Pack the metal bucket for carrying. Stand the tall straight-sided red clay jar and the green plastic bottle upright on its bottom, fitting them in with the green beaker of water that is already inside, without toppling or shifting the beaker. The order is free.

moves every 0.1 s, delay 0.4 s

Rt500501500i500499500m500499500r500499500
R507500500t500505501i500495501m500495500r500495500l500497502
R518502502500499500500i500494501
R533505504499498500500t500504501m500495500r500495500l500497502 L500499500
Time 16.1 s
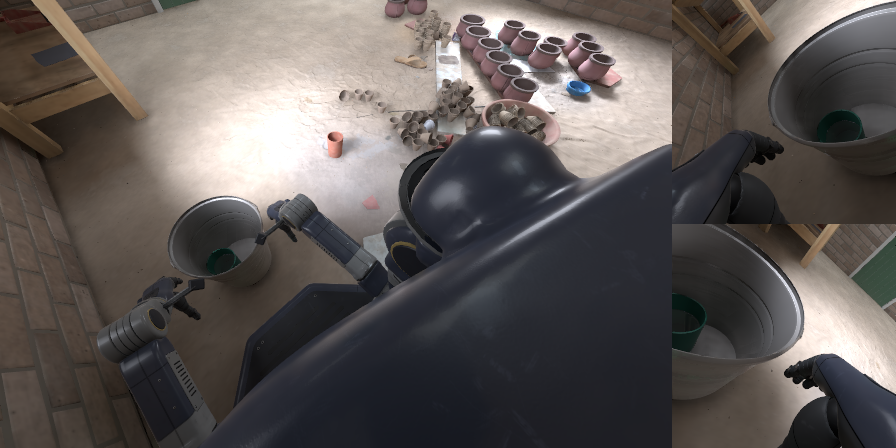C560 R457662338500600500432500573096t515488623i521606624m504606625r487607622l472604602e536630274 L401654280500600500568500426096t515512623i521394624m504394625r487393622l472396602e458630200

R546507505498497500500t500506501i500497500m500499500l500498501
R556508506498496500500t500501500i500499500m500498500
R560509507498496500500i500501500
R561510507498495500500t500498500
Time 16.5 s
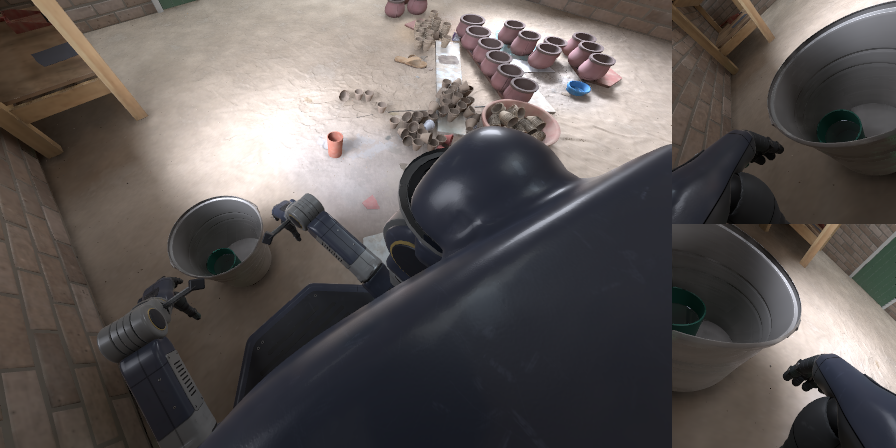C560 R465663338500600499431501572092t515493624i521599625m504601625r488601622l472601604e539630269 L401654280500600500568500426096t515512623i521394624m504394625r487393622l472396602e458630200

R561510507498495499500
R562510507498495499500
R562510507498494499500
R561510507498494499500
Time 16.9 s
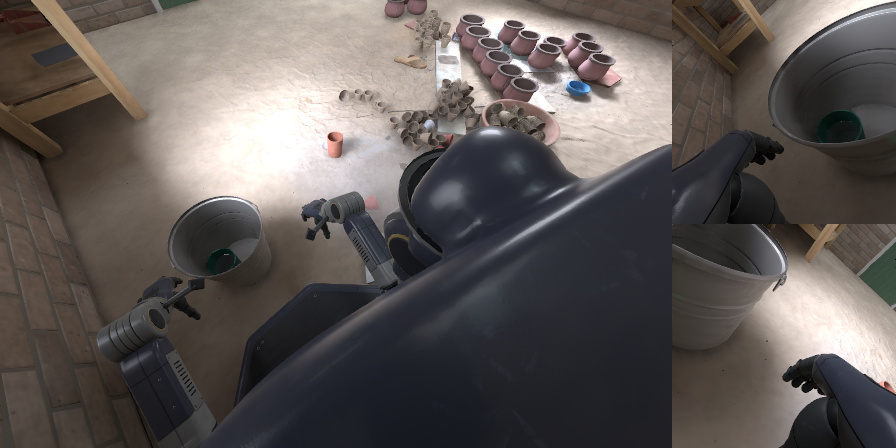C561 R489666342500600496426503567090t515494624i521600625m504600625r488600622l472600605e542626259 L399653279500600500569500427096t515512623i521394624m504394625r487393622l472396602e458629200

R561509507497494499500
R562509507497494498500
R561510507498494497500
R561510506498494497500
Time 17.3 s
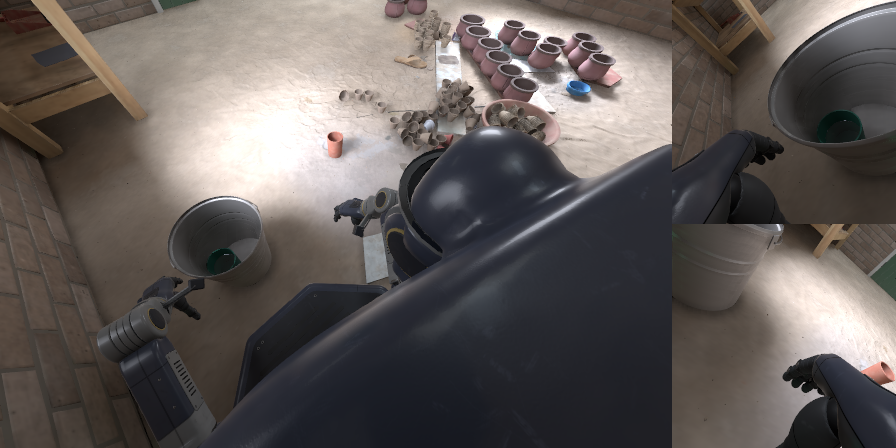C561 R517671345501600493420505560091t515494625i521600625m504599625r488600622l472600605e537626259 L399653279500600500569500427096t515512623i521394624m504394625r487393622l472396602e458629200

R560510506497493498500
R560510506496493498500
R562509507497493496500
R563508507497492495500
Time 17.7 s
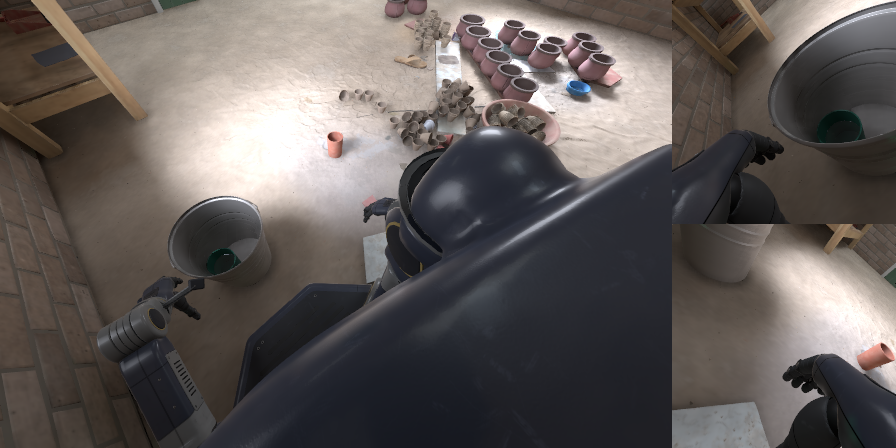C561 R544675348504599490416509553090t515494625i521600625m504599625r488600622l472600605e524629280 L399653279500600500569500427096t515512623i521394624m504394625r487393622l472396602e458629200

R563507505497492495500
R561506504498492494500
R558506503498493493500
R547504502498494494500
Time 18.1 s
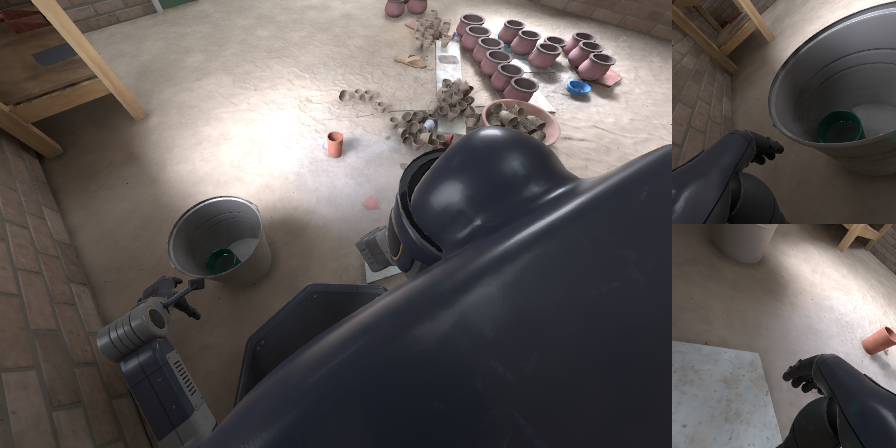C561 R571680350507599487411512543090t515494625i521600625m504599625r488600622l472600605e530623309 L399653279500600500569500427096t515512623i521394624m504394625r487393622l472396602e458629200

R533502500499496496500
R519501500
hold
R502499500
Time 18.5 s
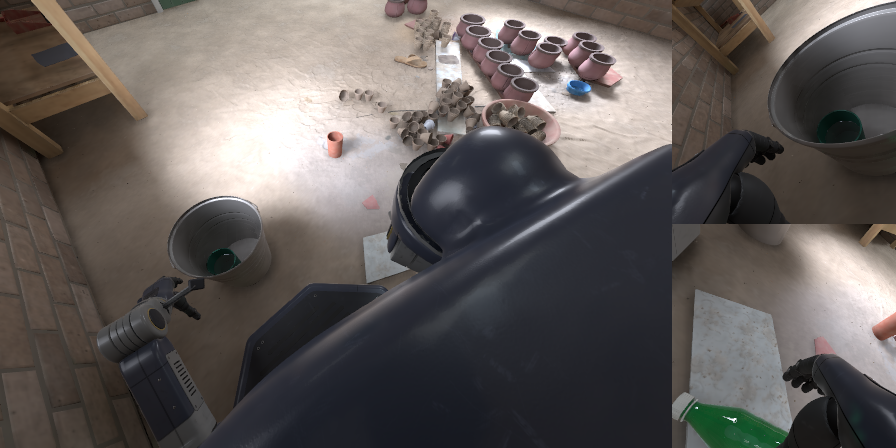C561 R595683352515598485408519533090t515494625i521600625m504599625r488600622l472600605e549614320 L399653279500600500569500427096t515512623i521394624m504394625r487393622l472396602e458629200

hold
hold
hold
hold
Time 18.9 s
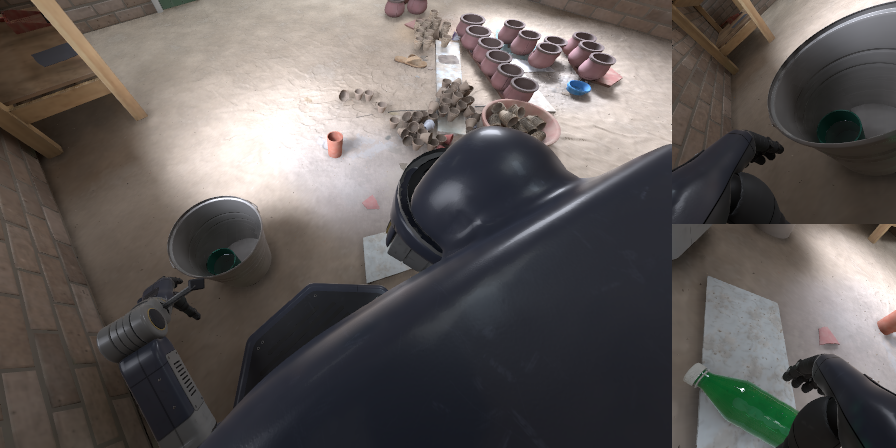C561 R600683352517597485408521532090t515494625i521600625m504599625r488600622l472600605e553612320 L399653279500600500569500427096t515512623i521394624m504394625r487393622l472396602e458629200

R499499500
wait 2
R500501500
R499511500
R499522500
R498531500500499500500
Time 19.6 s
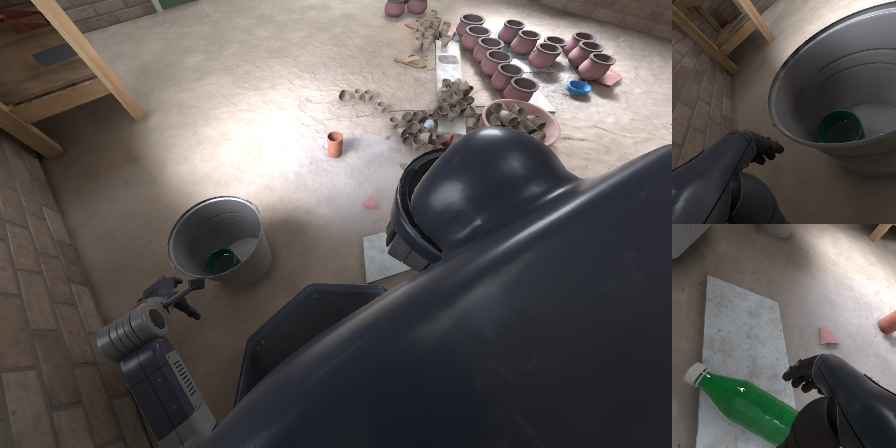C561 R600683352517597485408521532090t515494625i521600625m504599625r488600622l472600605e552612320 L399653279500600500569500427096t515512623i521394624m504394625r487393622l472396602e458629200

R498533500
R499528499
R500519499t500503500i500496500m500496500r500496500
R500509500t500511500i500488500m500488500r500488500l501494503
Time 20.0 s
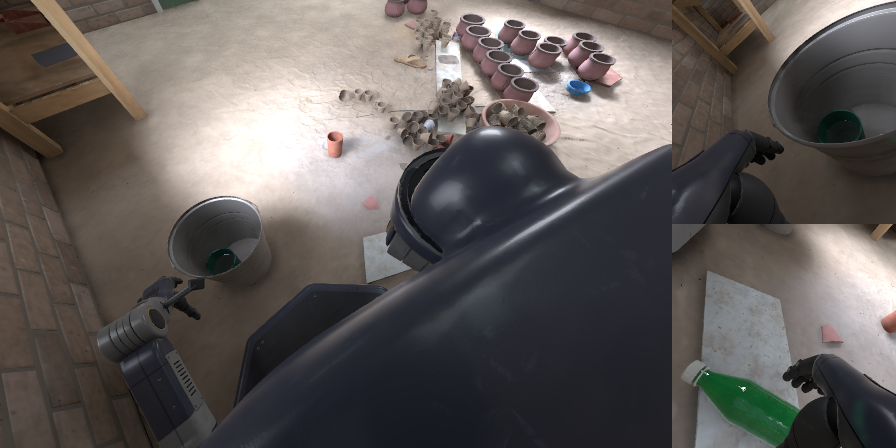C561 R599690352517597485408521532090t515494625i521600625m504599625r488600622l472600605e556612320 L399653279500600500569500427096t515512623i521394624m504394625r487393622l472396602e458629200

Ri500488500m500488500r500488500
Rt500509500i500489500m500488500r500488500l500492503
Rt500509500i500489500m500488500r500488500l500490502
Rt500510500i500494500m500495500r500495500l500490502
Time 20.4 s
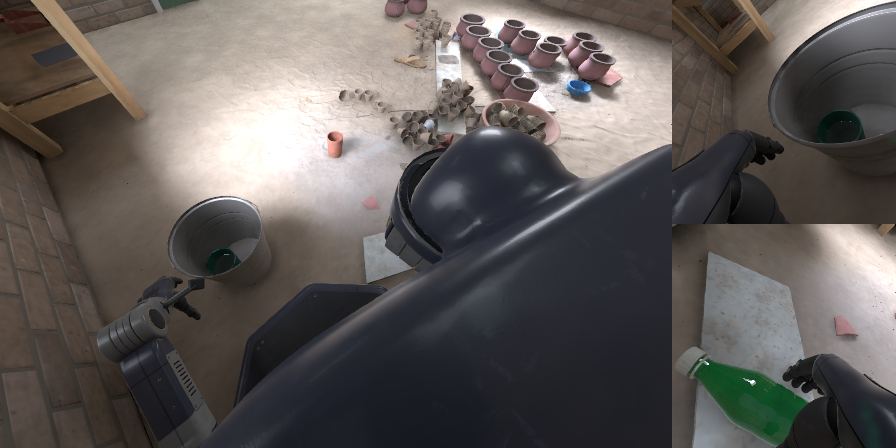C561 R599701352517597485407521531086t515496625i521597626m504597625r488597622l472600605e562609318 L399653279500600500569500427096t515512623i521394624m504394625r487393622l472396602e458629200

Rt500498500i500501500m500500499r500495500l500492501
Rt500508500i500497500m500499500l500494500
Rt500518498i500490499m500495499r500498500
Rt501526497i500486498m500493499r500496499
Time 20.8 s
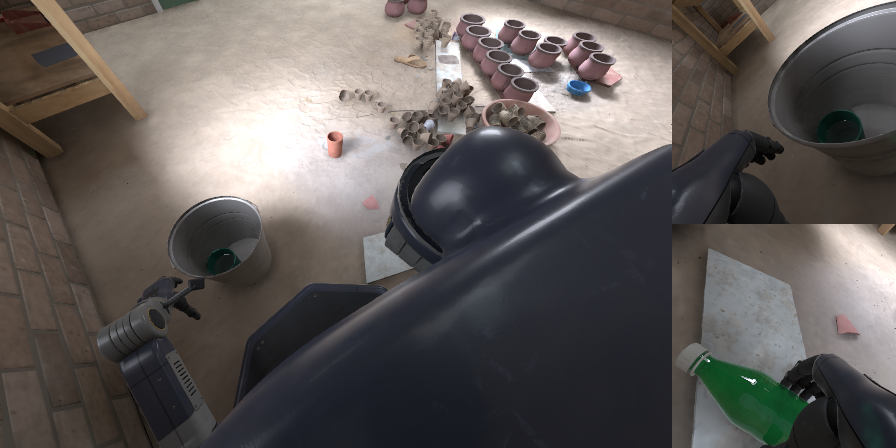C561 R599701352517597485407521531060t515507625i521582626m504582626r488581622l472587609e562609318 L399653279500600500569500427096t515512623i521394624m504394625r487393622l472396602e458629200

R500497500 L500498500t500496501i500504501m500504500r500504500l500503502
R500489500t501526496i499484498m500490499r500495499l500496500 L502491506t500489501i500512501m500512500r500512500l500509505
R498479501500501500500 L505482515t500489501i500513501m500512500r500512500
R487473503498506502500 L509471525500501499500t500487500i500511500m500512500r500512500l501509504
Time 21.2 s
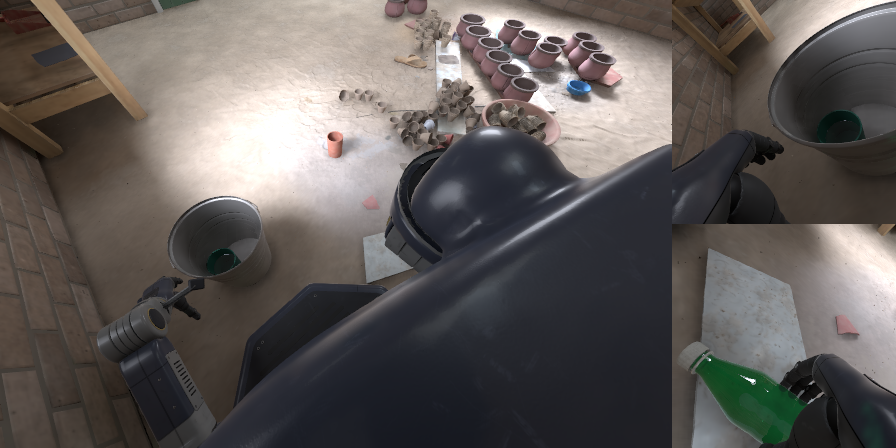C561 R599701352517597485407521531058t516509625i521582626m504582625r487580622l473580609e562609318 L399653279500600500569500427096t515512623i521394624m504394625r487393622l472396602e458629200

R473471506496511504500t500526496i500485498 L512463533500501497500t500488500i500511500m500512500r500512500l501510503
R459471509494514505500 L515459540501502495500t500496500i501499500m500503500r500507500l501507502
R450472511493516505500 L516459543501503492500t500493500i500504500m500502500r500506500l500506501
R446473511494516505500e457510497 L518462546501504490500t500497500m500503500
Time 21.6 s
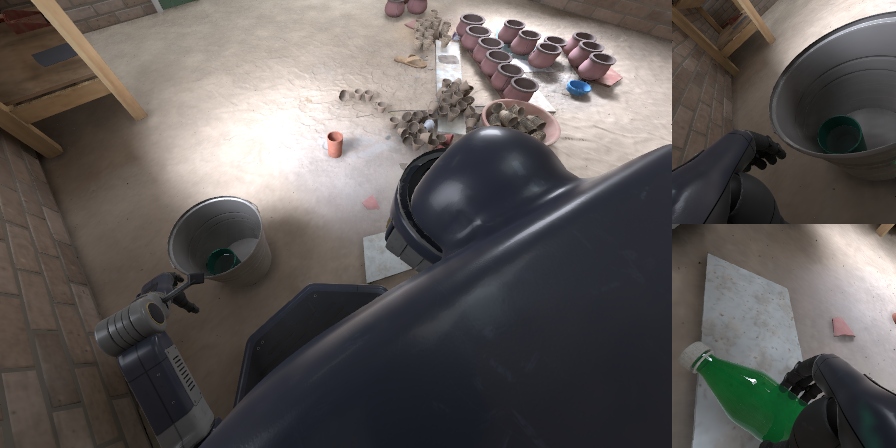C561 R598695352517597485408521533056t516510625i520581625m504580625r487579621l472576609e554613319 L401647283500600500569500427079t515501624i521408626m504406625r487405622l472404607e453630206

R444474511494515505500 L521466547501504489500t500496500i500503500m500505500
R444475511494514505500 L523471548502504487500t500499500m500501500r500501500
R444476511494514506500 L524476550502505485500t500488499i500505499m500502499
R444476512494514506500 L526483552502506483500t500499500i500502500m500502500
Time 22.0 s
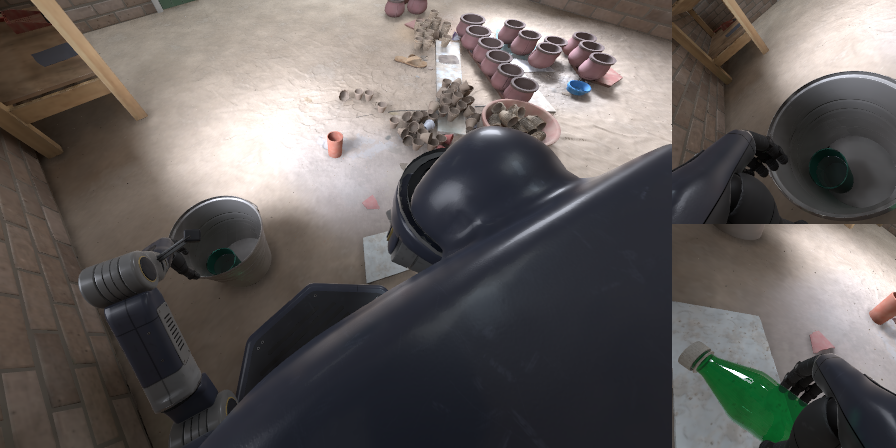C561 R579683356506596474416519550055t516510625i521581625m504580625r487579621l472576609e536618318 L408630302509600500566494425063t515491624i521414626m504412625r488415622l473414609e439625228

R444477512494514506500 L528490552503506481500t500494500i500503500m500504500
R445477511494515506500e471500490 L530497552504506479500t500505500i500499500m500501500
R445477510493515506500 L531504551505506478500
R444478511492516506500 L532511550505505477500m500499500
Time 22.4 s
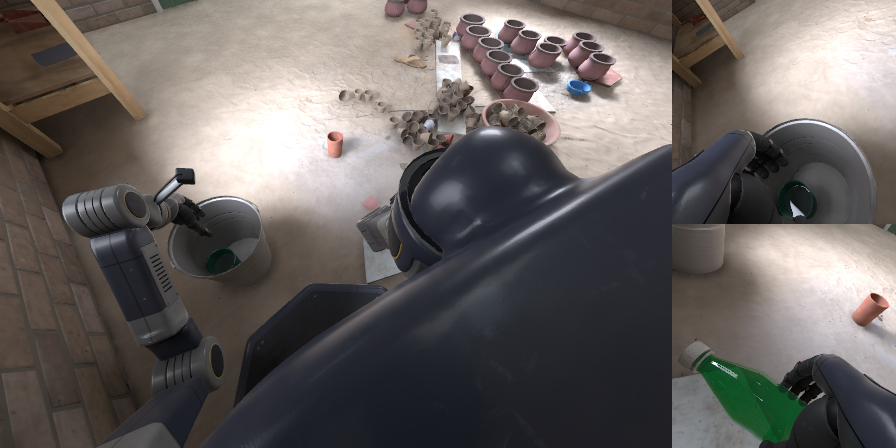C561 R553672361493594466427518566055t516510625i521581625m504580625r487579621l472576609e521621313 L419618324530595500558482420052t515484624i521418625m504416625r488417622l473415609e434614248

R444479511492517507500t499526496m501491498 L532516549505504476500
R445479510492518507500 L531518545506502477500
R445479510491519508500e472492492 L528517540506500480500
R447481509490518508500e472490493 L522513529505499487500
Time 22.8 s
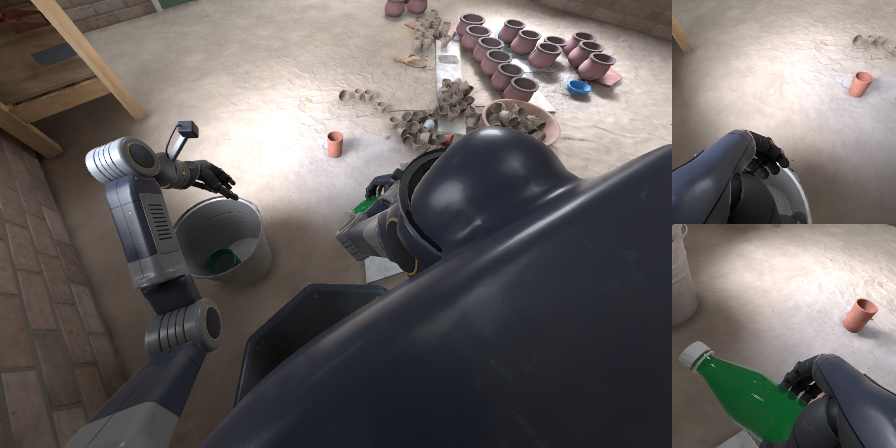C561 R528662365477589460442520579055t516510625i521581625m504580625r487579621l472576609e509621308 L434617347559581500541469414054t515487624i521418625m504418625r488417622l473415609e435604260

R452485507491517508500e475491492 L515509518503498494500
R465489505494512506500 L507506508502497498500
R477492503496506503500
R488495502
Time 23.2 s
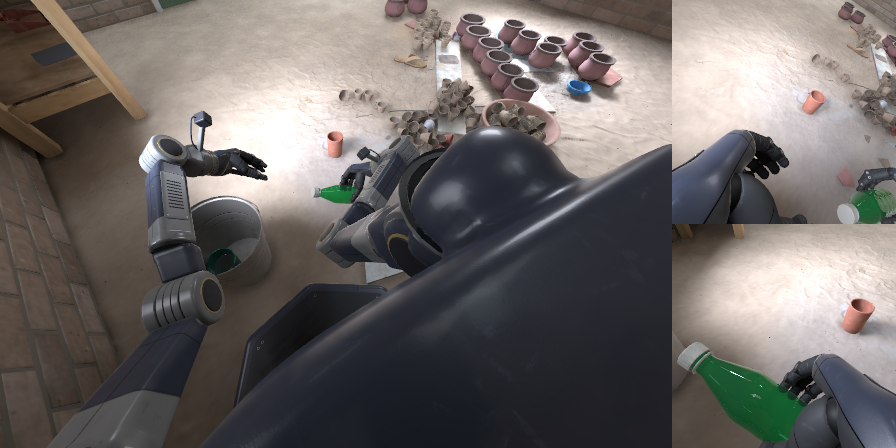C561 R502653370456580458463526589055t516510625i521580625m504580625r487579621l472576609e497618303 L448623366582557501526464410055t515488624i521418625m504418625r488417622l473415609e437593269

hold
hold
hold
hold
